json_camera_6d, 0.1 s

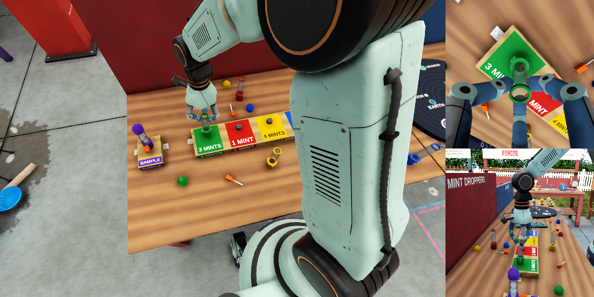R -62 -108 670, 1 47 89, 87 -43 22, 19, tips 0 -17 145, 15 9 145, -15 9 145. Base. Head -14 62. Camera 685, 0 -47 -88
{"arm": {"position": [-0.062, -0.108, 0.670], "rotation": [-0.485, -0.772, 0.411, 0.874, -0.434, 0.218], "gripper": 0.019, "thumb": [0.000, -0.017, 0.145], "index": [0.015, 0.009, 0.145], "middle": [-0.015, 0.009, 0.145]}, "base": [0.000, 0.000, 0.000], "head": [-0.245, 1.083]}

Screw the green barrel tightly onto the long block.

{"arm": {"position": [-0.063, -0.108, 0.671], "rotation": [-0.009, -0.883, 0.470, 1.000, -0.013, -0.005], "gripper": 0.004, "thumb": [0.000, 0.005, 0.133], "index": [-0.012, -0.007, 0.126], "middle": [0.012, -0.007, 0.126]}, "base": [0.000, 0.000, 0.000], "head": [-0.242, 1.083]}
